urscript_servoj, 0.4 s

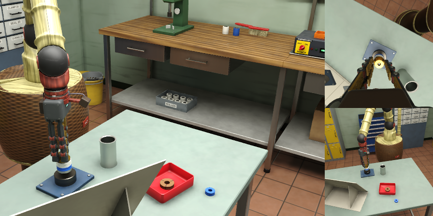R joints 58 15 32 90 0 42 114, 329 -483 118, 1 0 -100, -14 99 -1, 36. Torso joints 268. Camera 789 -1364 704, -17 89 -42, 98 19 2
servoj([1.0193, 0.2692, 0.5589, 1.5740, 0.0042, 0.7290, 1.9819])
rq_move(185)
set_torso([0.268])

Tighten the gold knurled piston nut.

servoj([1.0168, 0.2657, 0.5605, 1.5762, -0.0011, 0.7253, 1.0843])
